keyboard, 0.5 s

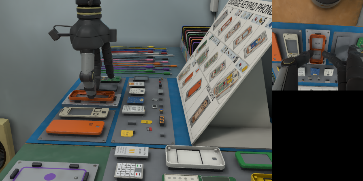R -112 252 696, 0 100 0, 7 0 100, 27, tips 0 -26 176, 30 108 170, 0 25 178, -30 108 170. Camera 293, 0 35 94, 100 0 0

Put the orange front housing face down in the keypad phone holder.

> f3 w1 x15
